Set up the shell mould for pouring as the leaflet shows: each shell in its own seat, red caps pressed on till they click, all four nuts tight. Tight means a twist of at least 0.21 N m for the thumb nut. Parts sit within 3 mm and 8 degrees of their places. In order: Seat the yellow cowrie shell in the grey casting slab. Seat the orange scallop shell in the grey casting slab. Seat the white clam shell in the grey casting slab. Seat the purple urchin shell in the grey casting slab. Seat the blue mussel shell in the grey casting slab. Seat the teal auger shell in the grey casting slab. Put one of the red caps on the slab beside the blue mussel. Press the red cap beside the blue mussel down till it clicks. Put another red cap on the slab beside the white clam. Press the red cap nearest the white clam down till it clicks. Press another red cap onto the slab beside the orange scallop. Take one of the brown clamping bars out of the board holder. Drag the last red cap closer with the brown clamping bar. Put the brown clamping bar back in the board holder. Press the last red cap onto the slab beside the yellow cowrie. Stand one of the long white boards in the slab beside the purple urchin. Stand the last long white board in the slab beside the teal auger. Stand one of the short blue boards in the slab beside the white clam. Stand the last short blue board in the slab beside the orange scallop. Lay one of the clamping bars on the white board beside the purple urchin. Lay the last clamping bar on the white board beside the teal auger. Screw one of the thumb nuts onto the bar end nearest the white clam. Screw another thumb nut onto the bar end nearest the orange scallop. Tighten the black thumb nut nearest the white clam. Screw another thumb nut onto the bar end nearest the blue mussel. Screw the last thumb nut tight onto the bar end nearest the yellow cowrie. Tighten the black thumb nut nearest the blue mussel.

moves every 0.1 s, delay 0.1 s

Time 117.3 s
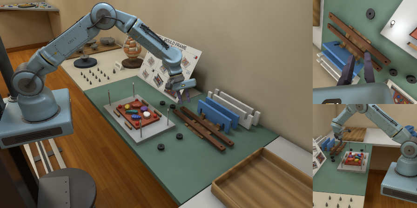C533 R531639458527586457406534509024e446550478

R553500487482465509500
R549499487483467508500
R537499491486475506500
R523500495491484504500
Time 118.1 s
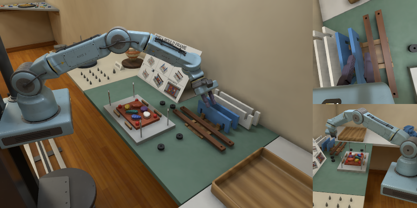C533 R557639451541576450416510446024e459571472

R504505504500499500500
R508509508
R511515512500499500500
R512517513500499499500
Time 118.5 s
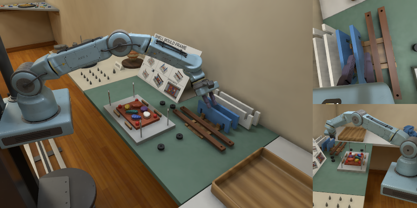C533 R559641454542576451417510445024e460574472

R509518510
R505517505
R502514501
R501512500
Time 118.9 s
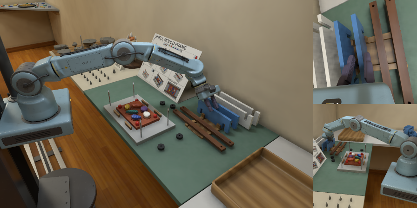C533 R562649457543576451417510445024e463584474

R500506500
hold
hold
R500500500500500500476
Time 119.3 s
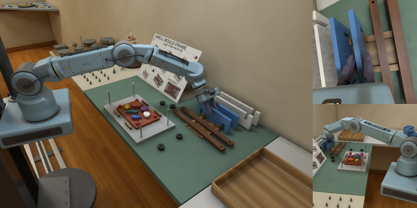C533 R562651457543576451417511445024e463586474

hold
hold
hold
hold
